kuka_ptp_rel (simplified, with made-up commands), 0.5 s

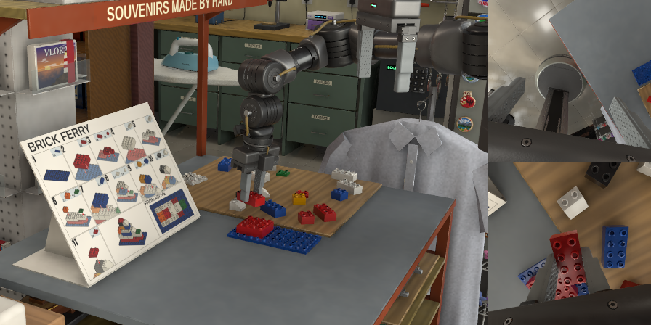R joints 82 65 -97 92 -75 -10 0, 477 -531 67, 5 -9 -99, -90 -44 -1, 30. L joints 155 -7 -136 95 -25 60 -159, 457 5 447, 0 0 -100, 0 -100 0, 110. Torso joints 777. Base. Camera 992 965 639, -30 -91 -30, -95 30 3

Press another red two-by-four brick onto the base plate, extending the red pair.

R: PTP_REL {A1 3.03, A2 -3.22, A3 -7.55, A4 19.19, A5 2.08, A6 -5.59, A7 4.69}
R: GRIP(18.3)
L: PTP_REL {A1 0.03, A2 -0.06, A3 0.06, A4 -0.04, A5 -0.02, A6 0.04, A7 0.05}
